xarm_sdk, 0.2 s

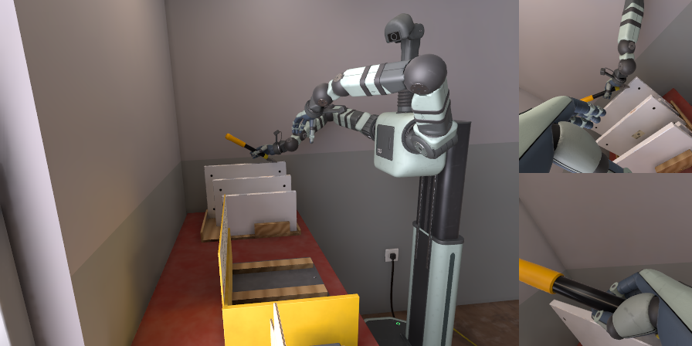R 632 -374 333, 91 30 -28, 30 -95 -5, 0, tips 13 39 102, 18 44 104, 4 41 102, -9 38 100. L 440 28 456, 10 -28 -96, -28 91 -29, 81, tips 13 10 103, 18 -89 104, 3 -90 105, -11 -90 102. Base. Camera 649 1121 576, -3 -97 -22, -100 4 -4
right.set_servo_cartesian([632.2, -374.3, 333.1, -169.1, -73.5, 7.0])
right.set_gripper_position(0)
right.move_thumb(13.3, 39.3, 101.7)
right.move_index(17.8, 44.2, 104.0)
right.move_middle(4.1, 41.1, 102.1)
right.move_ring(-9.3, 38.2, 99.7)
left.set_servo_cartesian([440.4, 27.7, 455.7, -163.0, 0.7, -162.5])
left.set_gripper_position(850)
left.move_thumb(12.6, 10.3, 103.3)
left.move_index(17.7, -89.0, 104.3)
left.move_middle(3.4, -89.5, 105.3)
left.move_ring(-10.5, -90.1, 102.1)
base.move(0.0, 0.0, 0.0)

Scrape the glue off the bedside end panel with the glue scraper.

right.set_servo_cartesian([652.8, -372.4, 331.5, -167.7, -74.5, 5.6])
right.move_thumb(20.0, 58.6, 91.3)
right.move_index(15.8, 21.4, 91.0)
right.move_middle(3.9, 38.2, 100.3)
right.move_ring(-9.3, 38.1, 99.7)
left.set_servo_cartesian([440.9, 27.4, 455.5, -163.0, 0.7, -162.5])
